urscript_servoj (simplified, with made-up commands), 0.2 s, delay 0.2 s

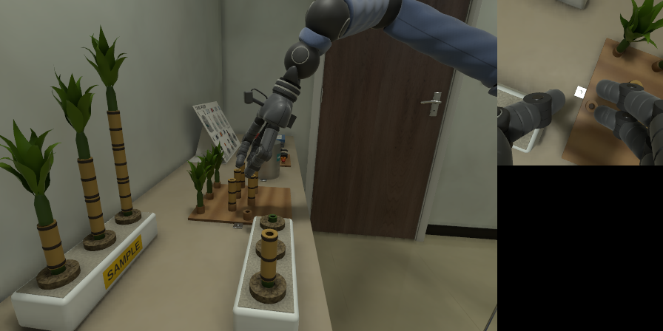R joints 124 22 -119 100 -56 5 -121, 888 -10 166, 42 14 -90, 33 -94 1, 31, tips 0 -27 176, 15 26 178, -15 27 178. Torso joints 464. Base. Camera 796 566 344, 15 -94 -29, -99 -16 1
servoj([2.1585, 0.3854, -2.0706, 1.7450, -0.9767, 0.0908, -2.1048])
rq_move(203)
set_thumb([0.000, -0.027, 0.176])
set_index([0.015, 0.026, 0.178])
set_middle([-0.015, 0.027, 0.178])
set_torso([0.464])
set_base([0.000, 0.000, 0.0000])

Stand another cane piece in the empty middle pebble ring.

servoj([2.1070, 0.4505, -2.1320, 1.6789, -0.9116, 0.0789, -2.2238])
rq_move(202)
set_thumb([0.000, -0.028, 0.176])
set_base([0.000, 0.000, 0.0002])
